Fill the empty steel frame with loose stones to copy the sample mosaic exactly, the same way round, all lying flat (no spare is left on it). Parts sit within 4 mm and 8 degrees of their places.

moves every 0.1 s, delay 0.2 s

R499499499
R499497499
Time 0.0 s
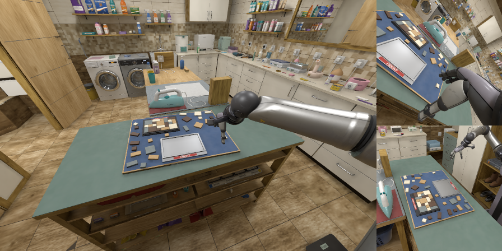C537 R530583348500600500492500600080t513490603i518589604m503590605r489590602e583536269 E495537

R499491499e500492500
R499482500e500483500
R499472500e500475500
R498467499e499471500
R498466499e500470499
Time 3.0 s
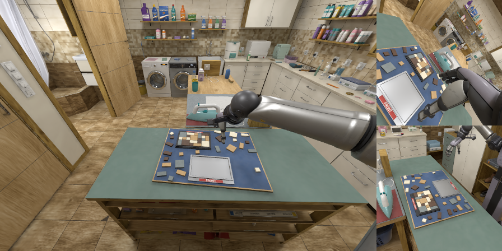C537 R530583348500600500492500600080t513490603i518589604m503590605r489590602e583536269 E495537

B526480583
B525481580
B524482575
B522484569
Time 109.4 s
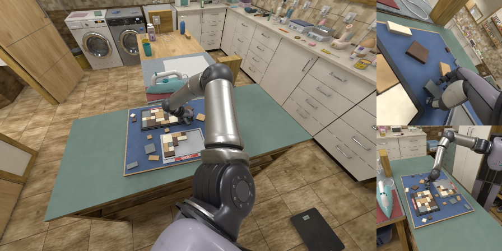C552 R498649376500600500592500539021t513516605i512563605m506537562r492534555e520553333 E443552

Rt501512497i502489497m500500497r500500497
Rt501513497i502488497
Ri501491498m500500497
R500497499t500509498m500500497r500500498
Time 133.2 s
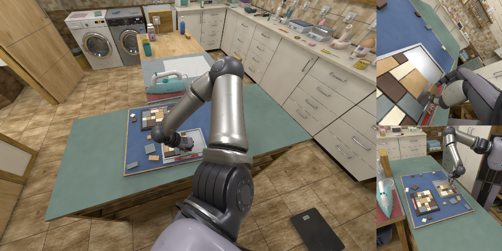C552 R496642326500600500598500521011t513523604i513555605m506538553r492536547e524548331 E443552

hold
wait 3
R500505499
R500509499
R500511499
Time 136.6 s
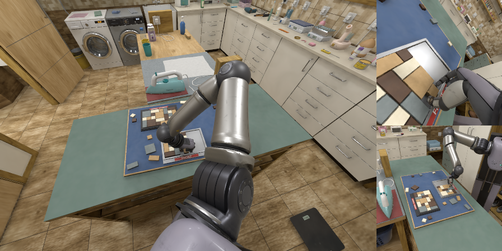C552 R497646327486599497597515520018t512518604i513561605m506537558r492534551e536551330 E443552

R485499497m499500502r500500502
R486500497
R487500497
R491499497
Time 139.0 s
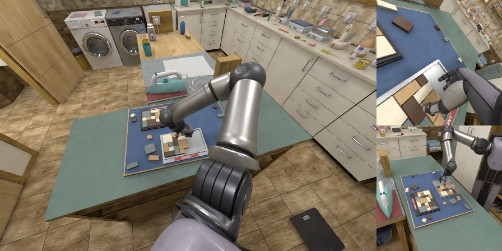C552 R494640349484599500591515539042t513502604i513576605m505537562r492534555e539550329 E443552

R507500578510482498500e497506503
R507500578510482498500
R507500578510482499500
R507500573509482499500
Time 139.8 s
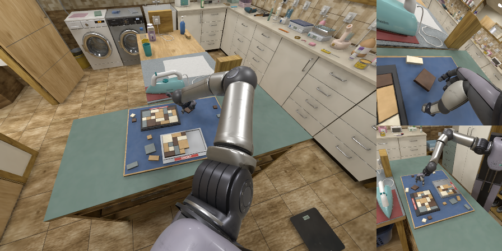C552 R499642397485598512570502571042t513502604i513576605m505537562r492534555e535555331 E443552

hold
R500502504
hold
hold
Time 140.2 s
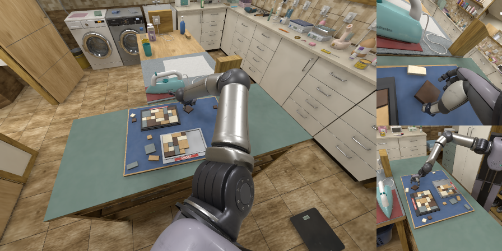C552 R500644401485598514567500574042t513502604i513576605m505537562r492534555e532557332 E443552

hold
R499507499500501500500
R499513499
R499516499
R499514499500501500500
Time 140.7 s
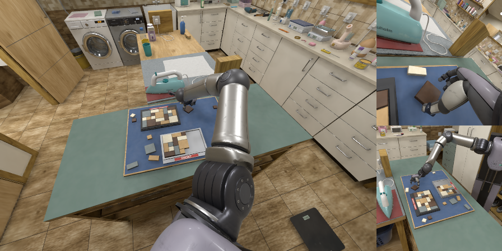C552 R500645402485598514568500574042t513502604i513576605m505537562r492534555e531557333 E443552

R499510499
R500506498
hold
hold
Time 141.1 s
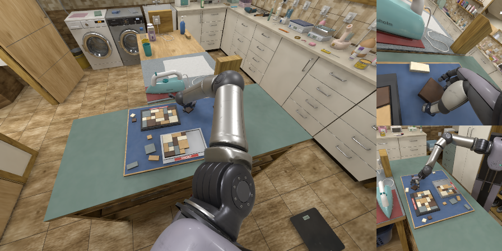C552 R500649402485598514568500573042t513502604i513576605m505537562r492534555e529559333 E443552

hold
Rt500506500i500496500
Ri500489500
Rt500506500
Rt500505500i500495500
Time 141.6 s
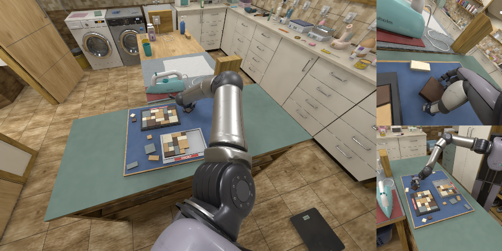C552 R500650402485598514568500573035t513506604i513571605m505537562r492534555e529559334 E443552

Rt500504500i500496500
Rt500502501i500497500
Rt500505500i500493499m500500499r500500499
Rt500510500i501488499m501500497r500500497
Rt500511499i501488499
R499496499t500512499i501488499m500500497
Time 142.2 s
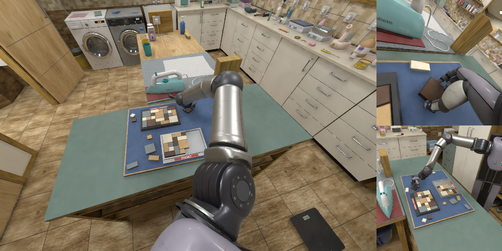C552 R500650402485598514568500573032t513508605i512568605m505537561r492534555e529559334 E443552

R500491498500501500500t500513499m500500497r500500498
R500483494500506500500i501488498r500500498
R501476488500513500500t501512499m500500497r500500498
R501476478501523500500
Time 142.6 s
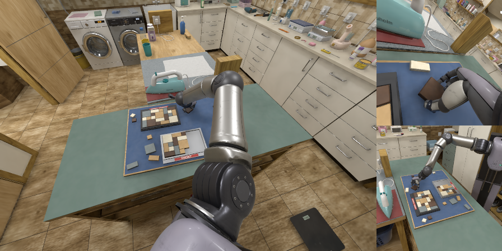C552 R500648401485598514569500572031t512508605i513567605m505537557r492534551e530558333 E443552

R501480470500533500500m500500498r500500498
R502487461500542500500m500500498
R502493455500549500500
R503497451500554499500m500501498r500501498
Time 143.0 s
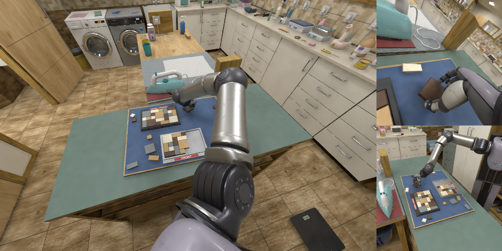C552 R500642395488598517584501554031t513508605i513567605m505537555r492534550e529555333 E443552

R502498449500556499500
R503499449499557499500
R503499449499557499500
R503500449499557500500i501488499r500501499
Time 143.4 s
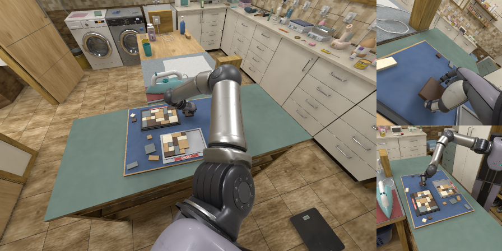C552 R501641379501598521600501494031t513508605i513567605m505538553r492535547e524554333 E443552

R503499449499557500500
R503499449499557500500
R503499451499557500500
R503499454499553499500
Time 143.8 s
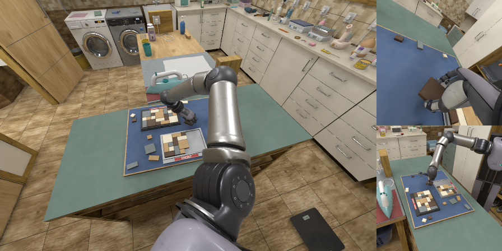C552 R503641366511598518583501444031t513508605i512567605m505538553r492536547e525556333 E443552

R503500458499548499500
R502501466499539499500
R501503474499530500500
R500503483499519500500
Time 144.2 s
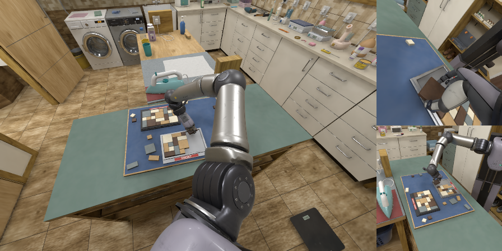C552 R504641352519598509541501409031t513508605i512567605m505538553r492536546e534559332 E443552

hold
hold
hold
hold
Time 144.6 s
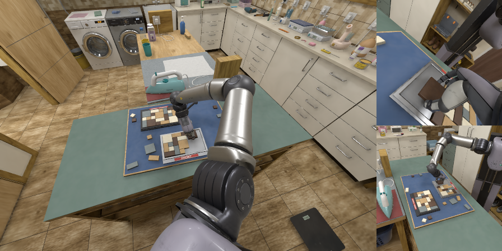C552 R504642347520598504521500402031t513508605i512567605m505538553r492536546e538561332 E443552

hold
R500505499
R500510498
R500513498
R500513499
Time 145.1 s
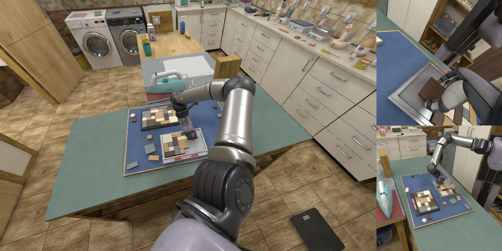C552 R504643347520598504521499402031t513508605i512567605m505538553r492536546e537561332 E443552

R500510499501500500500
R500507499
hold
hold
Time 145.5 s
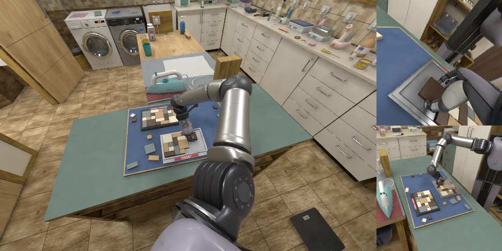C552 R504647346521598504521500402031t513508605i512567605m505538553r492536546e535562332 E443552

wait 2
Rt500506500i501494500
Rt500501500i500500501
Rt500498500i500502500
Rt500497500i500503500
Rt500496500i500504499
Rt500496500i500507500m500499502r500499502
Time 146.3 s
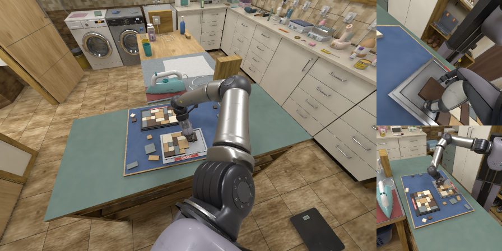C552 R504647346520598504521500402034t513506605i513569606m505538553r492536546e535562332 E443552

Rt500498500i500507500m500499506r500498505
Ri500506500m500498506r500498507
R502498500501500500500t500501500i500504499m500499506
R506497501503500501500i500500499m500500504r500500504
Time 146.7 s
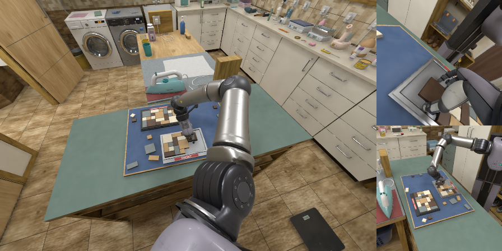C552 R504648346520598504521500402040t513503605i513576606m505536558r492534552e535562332 E443552

R508496502505500501500i500498500m500501503
R506495502506500502500r500500502
R502496503506500501500
R497497506m500500501
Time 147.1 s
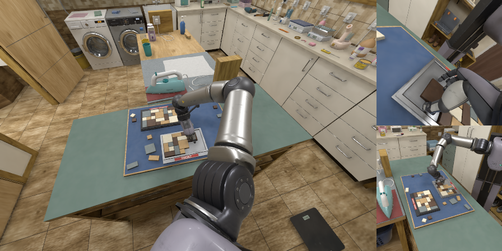C552 R506647347519598508521504402039t513504605i513575605m505537562r492534555e540563331 E443552

R495498509
R493499511
R493499512
R494500511
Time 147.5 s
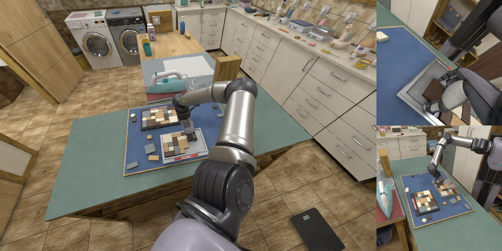C552 R505646350519597511521507402039t513504605i513575605m505537562r492534556e539562331 E443552

R495499509
Ri500499500
R499498501
R500497496
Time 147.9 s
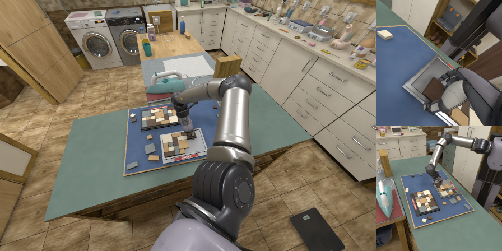C552 R504646353519597511521507402040t513504605i513577605m505537562r492534556e535561333 E443552

R501492494i500496500
R501484493i500495500
R501481494i500497500
R500485496i500501500
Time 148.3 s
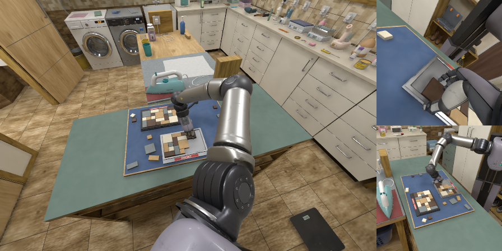C552 R504643352519598512521508402038t513504605i513573605m505537562r492534556e537561332 E443552

hold
hold
hold
hold
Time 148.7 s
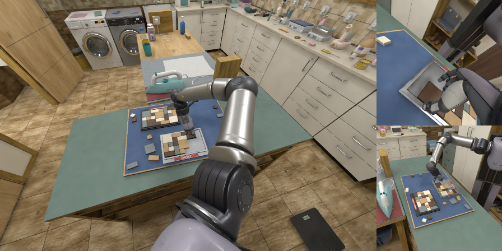C552 R504641351519598512521508402038t513504605i513575605m505537562r492534556e540561331 E443552

R493499494500494501500t500498500i500502500
R483499489499487501500
R469499480498477502500t500498500
R457499473497468503500
R444499465496460504500
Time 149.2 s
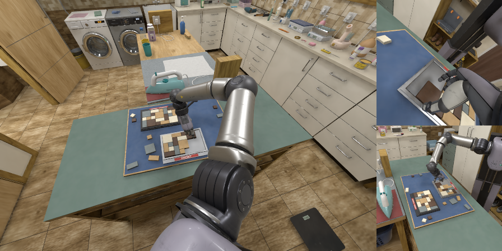C552 R501641350517598513528507404041t513503605i513576605m505537562r492534556e535559332 E443552

R436499459495453504500
R430500455494449503500
R428500453493447502500
R427500452493446502500
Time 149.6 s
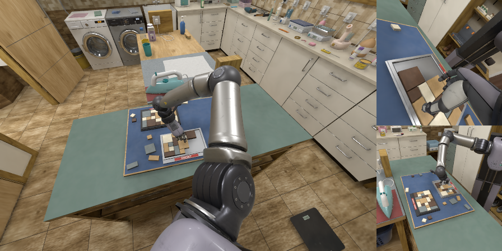C552 R482640338507599514570505428041t513502605i513576605m505537562r492534556e517553333 E443552

R427500452493446501500
R426500453493446500500
R427500454493447499500
R431500456494450498500
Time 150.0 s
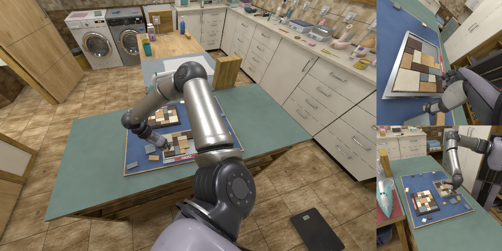C552 R462641326500600509596503471041t513502605i513576605m505537562r492534556e492551328 E443552

R438501460494455498500
R451504467496464498500
R463508476497473499500
R477508484498483500500
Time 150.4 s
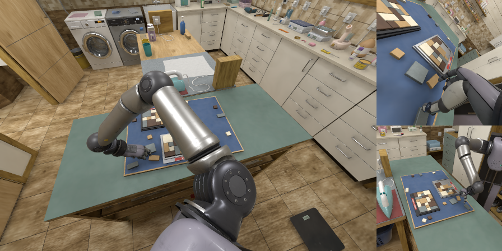C552 R439641312500600502596500528041t513502605i513576605m505537562r492534556e473553318 E443552

hold
hold
hold
hold
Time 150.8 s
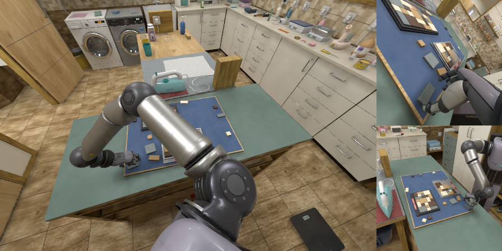C552 R433643309500600500591500541041t513502605i513576605m505537562r492534556e468555314 E443552

R500506500
R500513500500501500500
R501517500
R501515500
